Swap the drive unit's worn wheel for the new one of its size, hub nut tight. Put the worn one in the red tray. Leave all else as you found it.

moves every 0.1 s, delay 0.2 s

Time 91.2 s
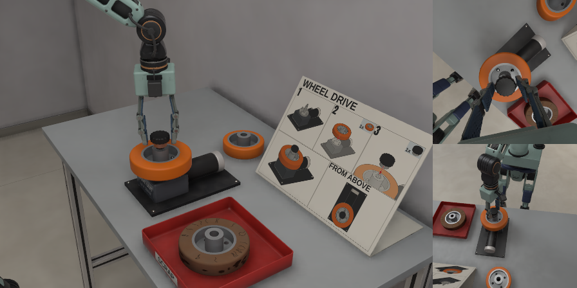C530 R461653527500600500596500529059e388536513

R500499500500448500500
R500499499500447500500
R500500500500448500500
R500500500500448500500
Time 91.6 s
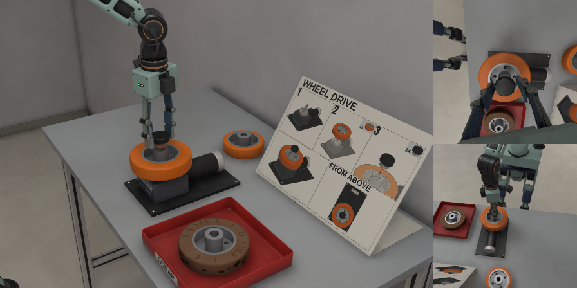C530 R461653527500600500546500589059e390534507

R500500500499448500500
R500500500499448499500
R500500500500448500500
R500500499500448500500
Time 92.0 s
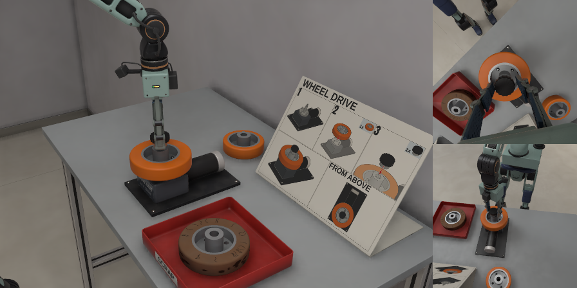C530 R461653527500600500477500597059e392534502

R500500499500447500500
R500500500499447500500
R500500500499448500500
R500501500500448500500
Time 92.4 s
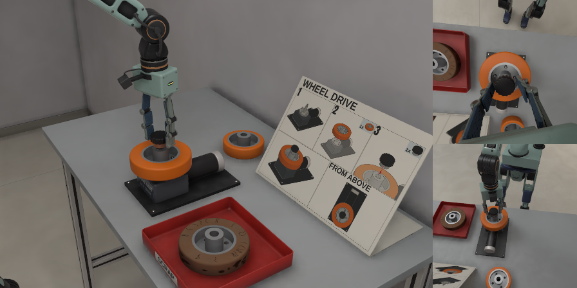C530 R461653527500600500409500542059e395534495

R500501500500448500500
R500500500499447500500
R500500500499448500500
R500500500500448500500
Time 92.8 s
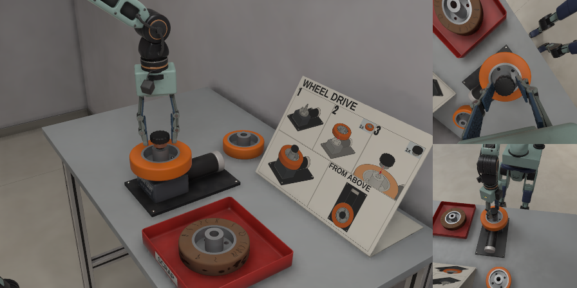C530 R461653527500600500404500473059e397535490

R500500500500448500500
R500500499500448500500
R500500500500448500500
R500500500499452500500
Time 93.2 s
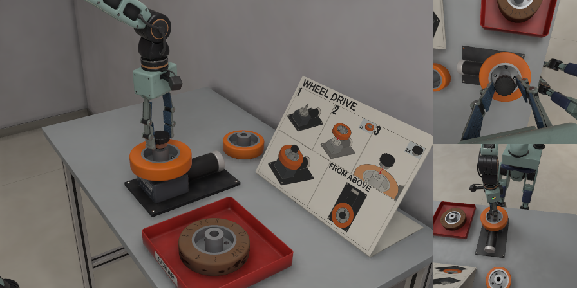C530 R461653527500600500462500407059e400537483

R500500500499470500500
R500500500500491500500
R500500500
R500500500500500500479
